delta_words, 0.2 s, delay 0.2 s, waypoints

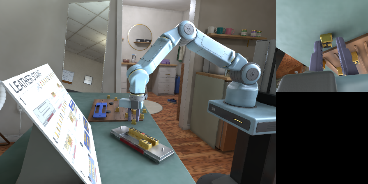R 3 286 743, 1 100 1, -98 0 20, 24. Base. Camera 312, 1 21 98, 100 -4 0

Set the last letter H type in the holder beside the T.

R left 1 down 4 away 1 cw 1 close 24 B500500500
